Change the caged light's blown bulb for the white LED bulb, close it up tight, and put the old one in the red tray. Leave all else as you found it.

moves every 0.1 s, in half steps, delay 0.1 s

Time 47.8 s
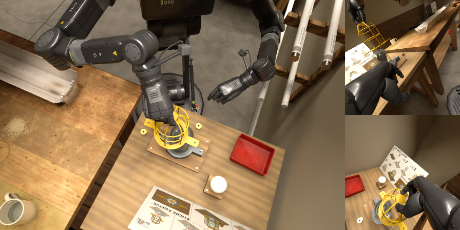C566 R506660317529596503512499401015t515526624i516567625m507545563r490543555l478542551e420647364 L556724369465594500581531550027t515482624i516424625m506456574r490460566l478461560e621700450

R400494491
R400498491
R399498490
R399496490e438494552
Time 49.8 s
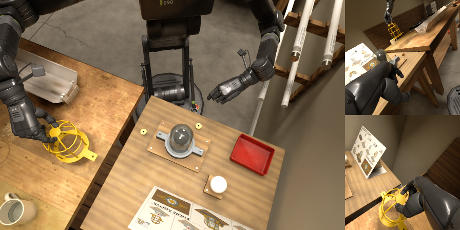C566 R420673306529596503512500401015t516526624i516567625m507545563r490543555l478542551e383646402 L555724369465594499581531550027t515482624i516424625m506456574r490460566l478461560e621700450

R500576500e496504509
R501572502
R503562501
R504552502
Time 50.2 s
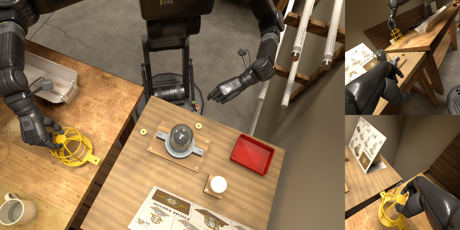C566 R419688306529596503512500401015t516526624i516567625m507545563r490543555l478542551e382648404 L555724369465594499581531550027t515482624i516424625m506456574r490460566l478461560e621699450

R504542502
R502530503
R503518501
R503510501
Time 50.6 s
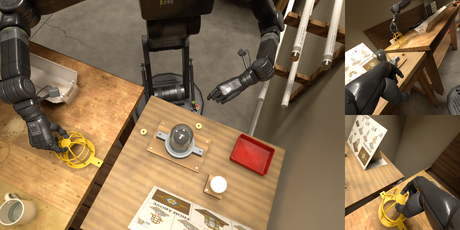C566 R419698306529596503512500401015t516526624i516567625m507545563r490543555l478542551e382650405 L555724369465594500581531550027t515482624i516424625m506456574r490460566l478461560e621699450

hold
R501500502
hold
hold
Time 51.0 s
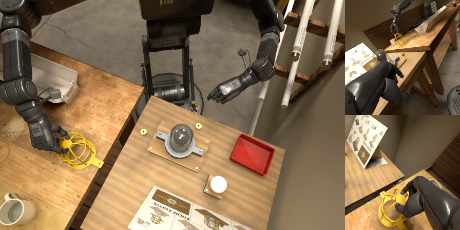C566 R419700306529596503512499401015t516526624i516567625m507545563r490543555l478542551e382650405 L555724369465594500581531550027t515482624i516424625m506456574r490460566l478461560e621699450

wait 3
R506494501
hold
hold
Rt501519494
